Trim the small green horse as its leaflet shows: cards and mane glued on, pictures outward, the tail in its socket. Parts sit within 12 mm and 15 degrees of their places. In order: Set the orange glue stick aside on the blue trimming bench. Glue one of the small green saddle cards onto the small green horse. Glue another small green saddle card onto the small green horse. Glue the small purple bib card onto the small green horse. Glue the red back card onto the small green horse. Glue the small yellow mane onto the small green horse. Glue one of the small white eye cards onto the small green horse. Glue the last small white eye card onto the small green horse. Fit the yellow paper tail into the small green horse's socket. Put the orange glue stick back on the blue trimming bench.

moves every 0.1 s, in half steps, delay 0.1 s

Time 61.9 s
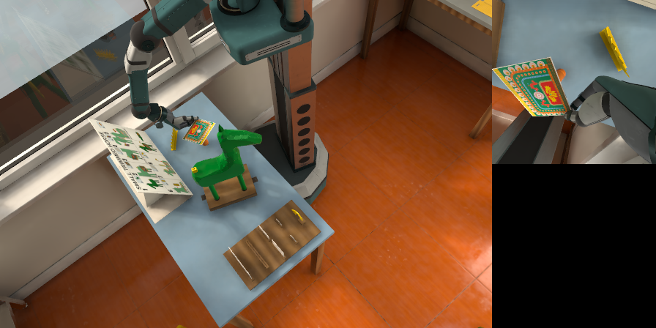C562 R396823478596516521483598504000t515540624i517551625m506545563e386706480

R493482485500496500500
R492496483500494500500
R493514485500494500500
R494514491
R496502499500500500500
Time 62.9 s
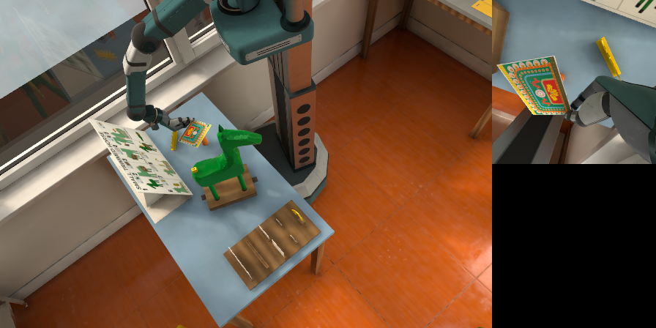C562 R392822476596515523483599504000t515540624i517551625m506545563e387706479

R498504502
R504490507500502500500
R507482515500504500500
R508496519500506500500
R509514516
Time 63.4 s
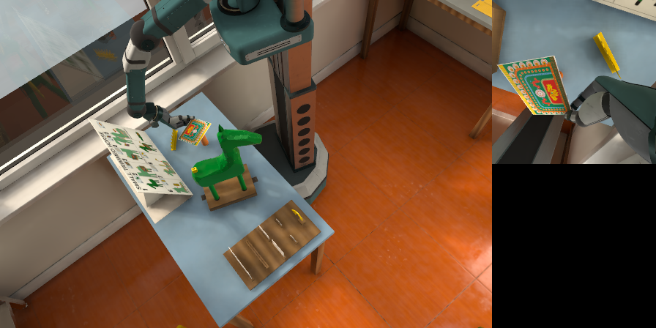C562 R392821477597515520483599504000t515540624i517551625m506545563e386706481

R506514509500502500500
R503502504
R506490507500502500500
R509482514500504500500
R509496516500506500500
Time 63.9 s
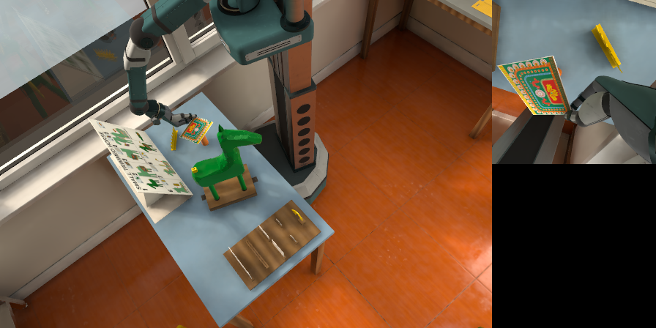C562 R394822481597515517484599504000t515540624i517551625m506545563e385706483

R509514516500506500500
R508514509
R502502502
R502486500
R500476500
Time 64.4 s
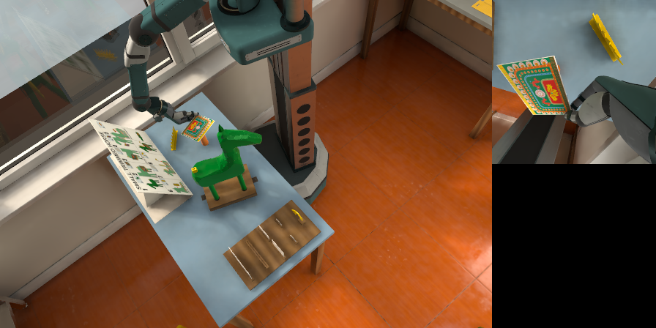C562 R396823483598515514484599505000t515540624i517551625m506545563e384705486

R500482500
R500494500
hold
hold
R502478489494492509500
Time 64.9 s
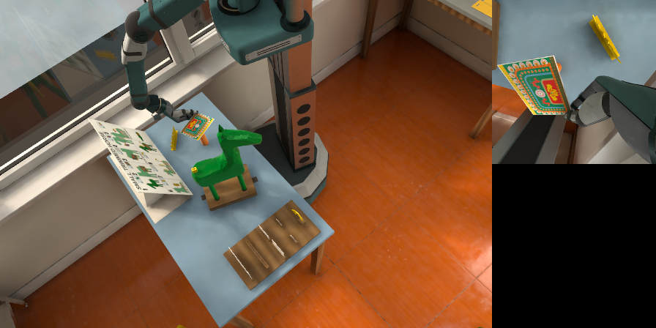C562 R396820483598516514484599505000t515540624i517551625m506545563e383701485

R503456477488482521500
R507460464482474532500
R512476459477466539500
R514482458475462540500
R514482458475462540500
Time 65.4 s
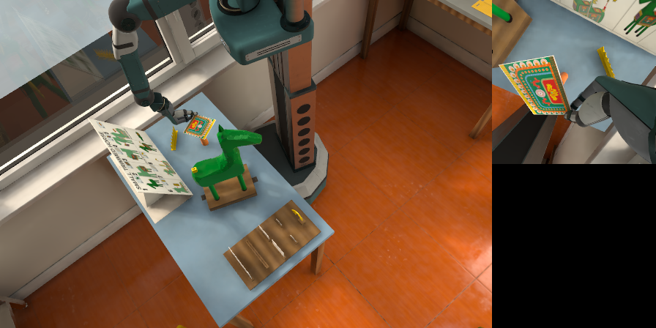C562 R397813475585543531460590484000t516540624i517551625m506545563e381680475

R514482458475462540500
R514482458475462540500
R512482457477460537500
R511482455477458537500
R515482452477458537500
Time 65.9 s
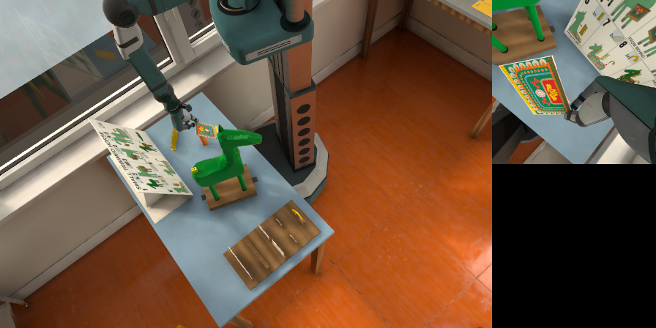C562 R400809463547577543444564447000t516540624i517551625m506545563e388663461

R516480450477460537500
R518480449477460537500
R518480447475460538500
R520480447475460540500
R524480446475458540500
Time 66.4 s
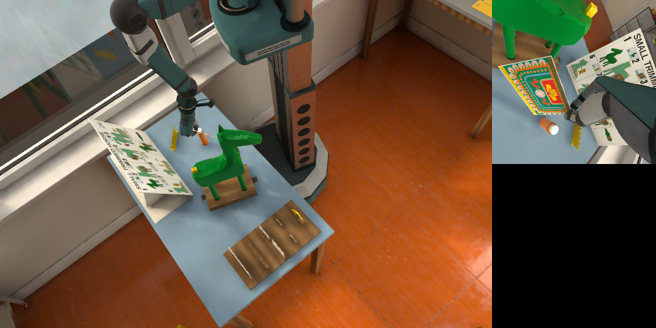C562 R402804449500594533454530416000t516540624i517551625m506545563e398659448

R523478444475460540500
R521478445475462540500
R521476443473462540500
R523476442474464542500
R524476446474466542500
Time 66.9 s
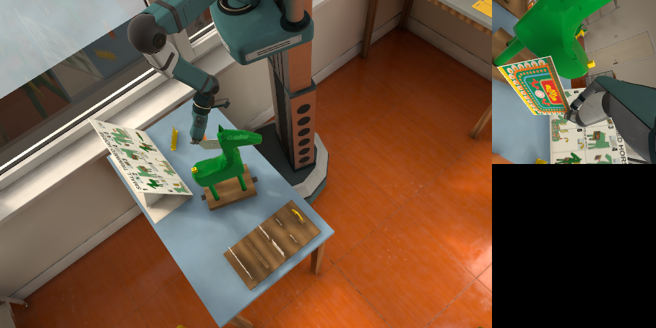C562 R406797433456590504484497401000t516540624i517551625m506545563e408665436

R524476448473468540500
R523478454477474535500
R525480460479478529500
R521486465486482519500
R518492470490488512500
